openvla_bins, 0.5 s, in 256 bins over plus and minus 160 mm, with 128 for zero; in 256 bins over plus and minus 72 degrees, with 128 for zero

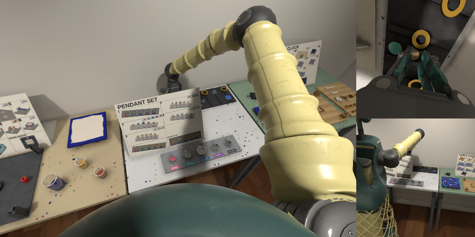R -29 -113 1080, 1 63 78, -29 -74 60, 24. Base. Head -16 51. Camera 1637, 0 -63 -78

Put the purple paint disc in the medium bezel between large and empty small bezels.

125 134 133 128 128 128 54 128 128 128 128 128
